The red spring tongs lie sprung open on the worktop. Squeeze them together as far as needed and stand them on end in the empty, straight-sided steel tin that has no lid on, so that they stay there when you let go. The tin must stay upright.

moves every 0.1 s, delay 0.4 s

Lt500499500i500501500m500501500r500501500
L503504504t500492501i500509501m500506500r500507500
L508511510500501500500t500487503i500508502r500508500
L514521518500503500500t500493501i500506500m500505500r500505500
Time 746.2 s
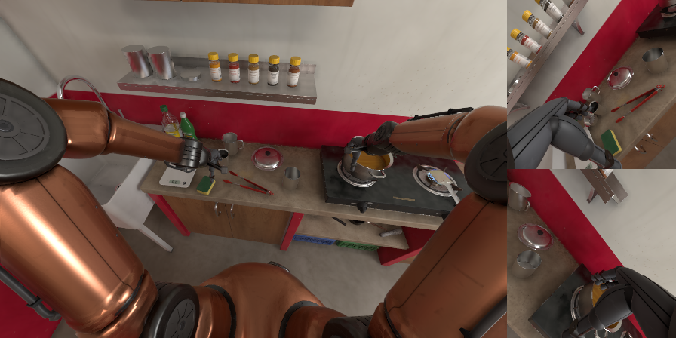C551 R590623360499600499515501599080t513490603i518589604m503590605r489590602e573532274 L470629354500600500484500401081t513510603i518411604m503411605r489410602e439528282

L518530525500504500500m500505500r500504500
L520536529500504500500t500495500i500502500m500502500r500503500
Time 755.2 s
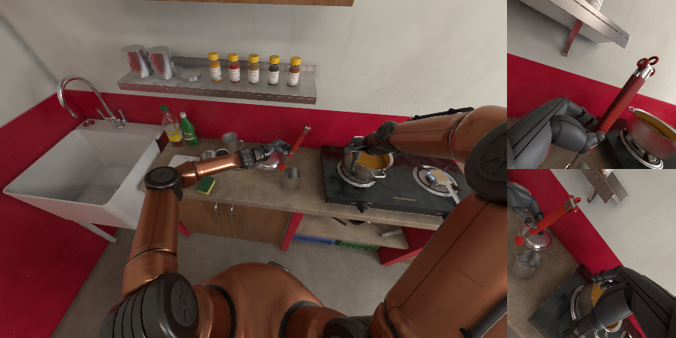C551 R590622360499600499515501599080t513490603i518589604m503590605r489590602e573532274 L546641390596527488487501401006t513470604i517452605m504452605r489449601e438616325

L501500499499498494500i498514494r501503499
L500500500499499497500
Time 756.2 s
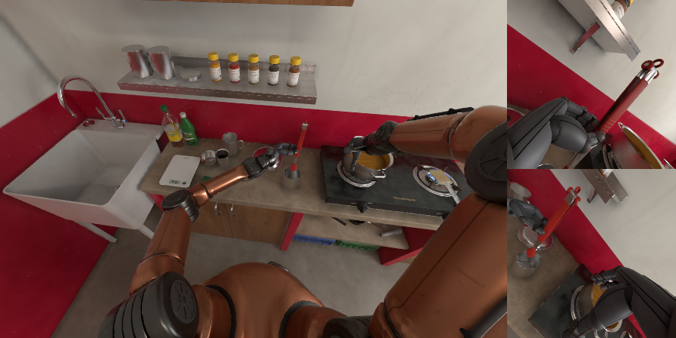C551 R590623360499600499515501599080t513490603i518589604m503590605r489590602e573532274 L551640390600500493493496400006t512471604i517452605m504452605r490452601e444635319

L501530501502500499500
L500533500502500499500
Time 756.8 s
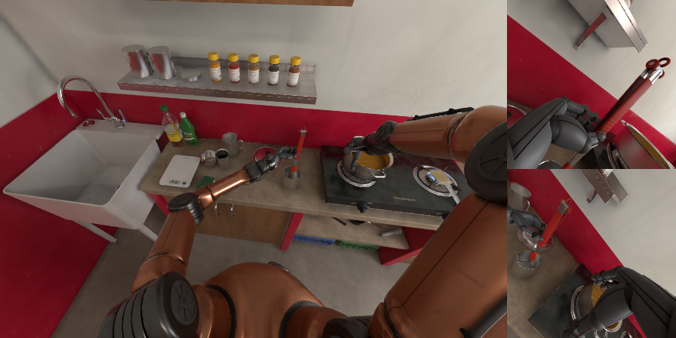C551 R590623360499600499515501599080t513490603i518589604m503590605r489590602e573532274 L552650391600499493493499400006t514472604i523454605m504452605r490451601e449639318

L500523499
L500515500
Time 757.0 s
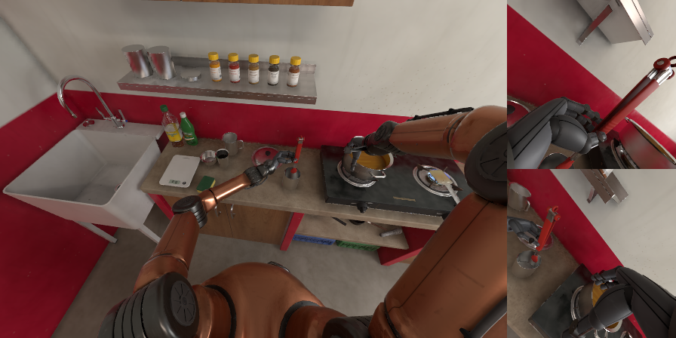C551 R590622360499600499515501599080t513490603i518589604m503590605r489590602e573532274 L552657391600499493493500400006t514472604i524455605m504452605r490450602e452641317

L500509500t504476489i492514492m500506497
L500503500
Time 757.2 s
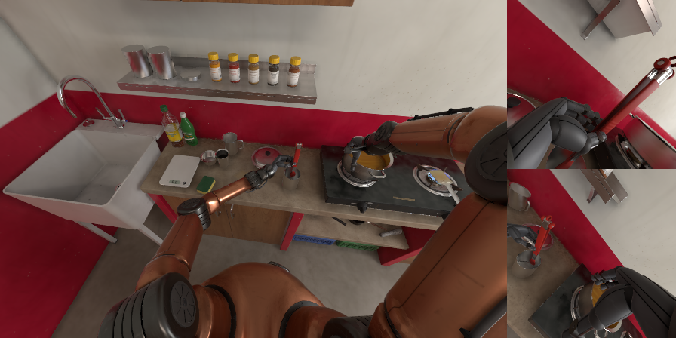C551 R590623360499600499515501599080t513490603i518589604m503590605r489590602e573532274 L552664391600498493493500400006t514472604i524455605m504452605r490450602e455643316

hold
Lt506474489i493513493m500505498r500503499
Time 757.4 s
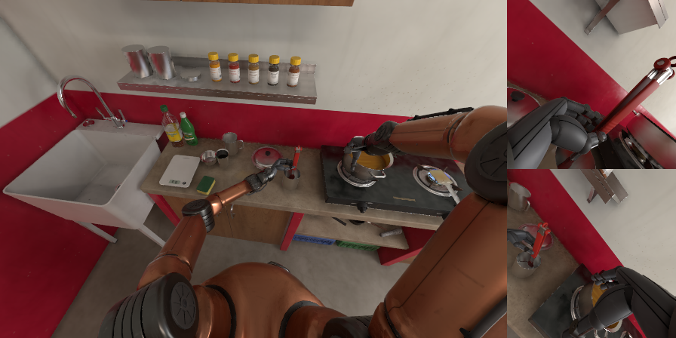C551 R590623360499600499515501599080t513490603i518589604m503590605r489590602e573532274 L552669391600499493493500400006t514472604i524455605m504452605r490450602e458644316

hold
Lt504480493i494513494m500504499r500502499
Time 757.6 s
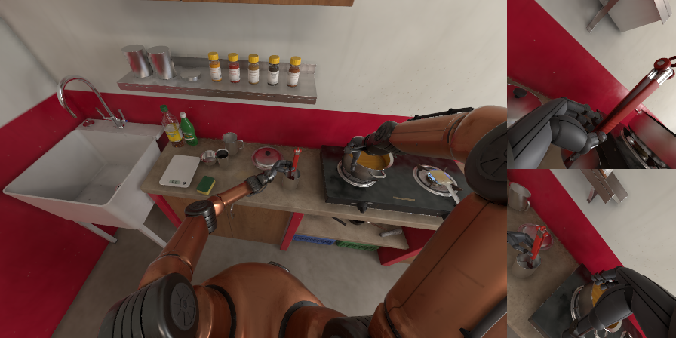C551 R590623360499600499515501599080t513490603i518589604m503590605r489590602e573532274 L552672391600499493493500400006t514472604i524455604m504452605r490450602e460645315

Lt501493498i498504498m500501499r500500499
Lt499501500i502500500m500499500r500498500
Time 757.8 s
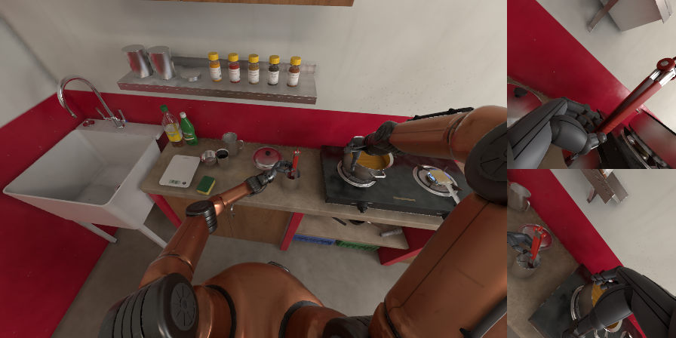C551 R590623360499600499515501599080t513490603i518589604m503590605r489590602e573532274 L552672391600499493493500400006t513473604i523456604m504453604r490450602e460645315

L500500499t500503500i504499499m500496500r500495501
Lt500505499i503497499m500495500r500494501
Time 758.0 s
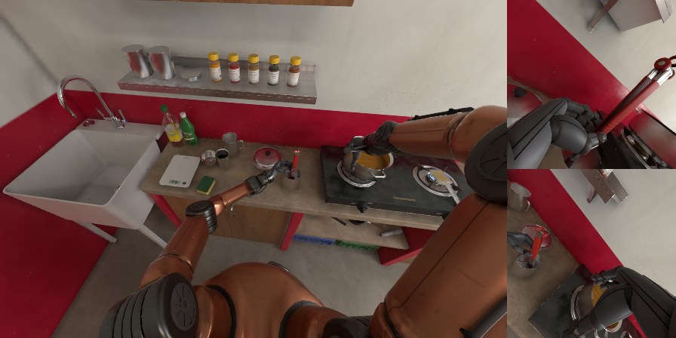C551 R590623360499600499515501599080t513490603i518589604m503590605r489590602e573532274 L552672391600499493493500400006t514473604i522455604m504453604r490451601e460645315

Lt501513499i502483500m500487500r500482500
L500499500t501524498i498472500m500473499r500473500
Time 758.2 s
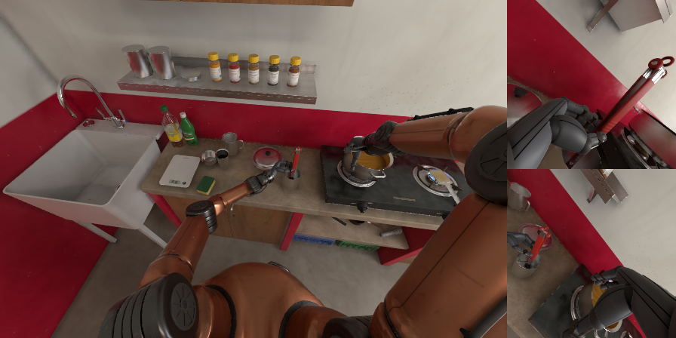C551 R590623360499600499515501599080t513490603i518589604m503590605r489590602e573532274 L552672391600499493493500400007t513473604i520454605m504453605r490452601e460645315

Lt502525498i494464498m501473499r501473499
Lt501515499i493478499m500478498r500486499
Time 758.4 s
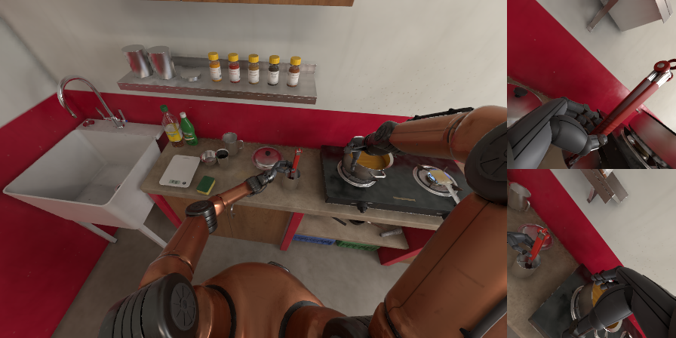C551 R590623360499600499515501599080t513490603i518589604m503590605r489590602e573532274 L552672391600499493493500400014t512478605i523453605m503450605r490449601e460645315

Lt500501500i495495500m500493500r499497500
L499499500t499500501i497499501m500496501r499496501
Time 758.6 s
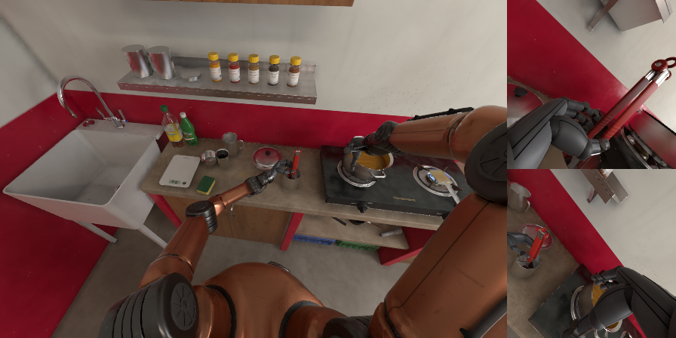C551 R590623360499600499515501599080t513490603i518589604m503590605r489590602e573532274 L552672391600499493493500400027t512485605i525447604m503444605r490442602e460645315

L494497499t499505500i499497501m500494501r500492501
L488494498
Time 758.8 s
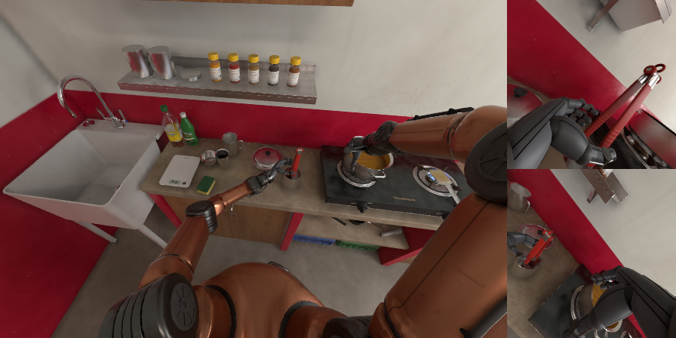C551 R590622360499600499515501599080t513490603i518589604m503590605r489590602e573532274 L552672391600499493493500400064t513501604i523424605m504425605r490422602e460645315

L481490495i500497499
L476487491
